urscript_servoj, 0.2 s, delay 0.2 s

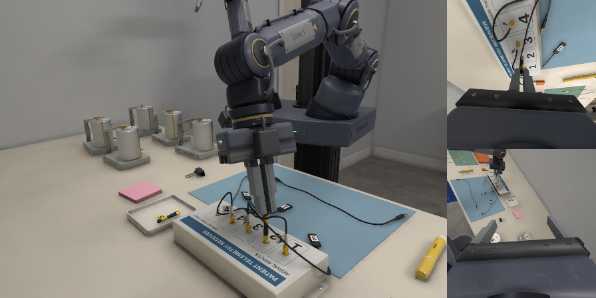R joints -20 -24 -7 107 1 52 121, 388 -205 471, 68 43 -59, 71 -58 40, 110. L joints 2 68 -3 34 -35 70 68, 712 309 106, 14 28 -95, -88 47 0, 6. Torso joints 521. Camera 1085 552 346, -72 -62 -32, -65 76 -4
servoj([-0.3405, -0.4153, -0.1283, 1.8594, 0.0142, 0.9065, 2.1119]) # right
rq_move(0) # right
servoj([0.0282, 1.1866, -0.0512, 0.5921, -0.6093, 1.2237, 1.1846]) # left
rq_move(240) # left
set_torso([0.521])

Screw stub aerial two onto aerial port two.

servoj([-0.3412, -0.4137, -0.1299, 1.8594, 0.0153, 0.9056, 2.1104]) # right
servoj([0.1492, 1.0562, 0.1347, 0.8268, -0.6748, 0.9976, 0.5909]) # left
rq_move(241) # left
